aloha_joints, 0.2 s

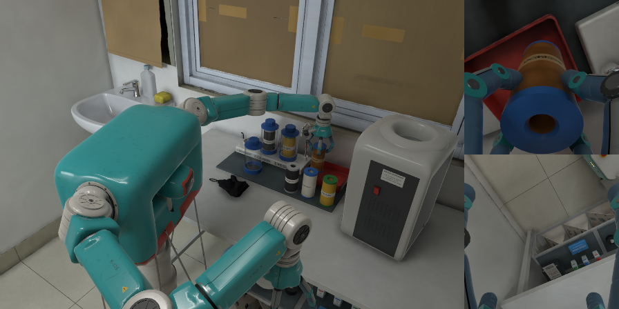R joints 75 52 -49 96 89 -108 -32, 478 -233 321, 0 0 -100, 0 100 0, 126, tips 0 -73 123, 72 0 123, 0 72 123, -72 0 123. L joints 45 72 -37 48 -99 87 166, 458 663 164, 1 -1 -100, -100 -6 -1, 47, tips 0 30 122, 30 0 123, 0 -31 122, -31 0 122. Torso joints 470. Base. Camera 549 -751 1020, -27 79 -54, 95 33 0
[0.779, 1.253, -0.648, 0.842, -1.734, 1.520, 2.893, 0.38, 0.000, 0.030, 0.122, 0.030, 0.000, 0.123, 0.000, -0.031, 0.122, -0.031, 0.000, 0.122, 1.304, 0.916, -0.849, 1.680, 1.557, -1.888, -0.565, 1.00, 0.000, -0.073, 0.123, 0.072, 0.000, 0.123, 0.000, 0.072, 0.123, -0.072, 0.000, 0.123, 0.470, 0.000, 0.000, 0.000]

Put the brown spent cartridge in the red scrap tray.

[0.768, 1.234, -0.653, 0.822, -1.738, 1.495, 2.883, 0.26, 0.000, 0.002, 0.108, -0.008, -0.001, 0.100, -0.003, 0.007, 0.100, 0.008, -0.001, 0.099, 1.304, 0.916, -0.849, 1.680, 1.557, -1.888, -0.565, 1.00, 0.000, -0.073, 0.123, 0.072, 0.000, 0.123, 0.000, 0.072, 0.123, -0.072, 0.000, 0.123, 0.470, 0.000, 0.000, 0.000]
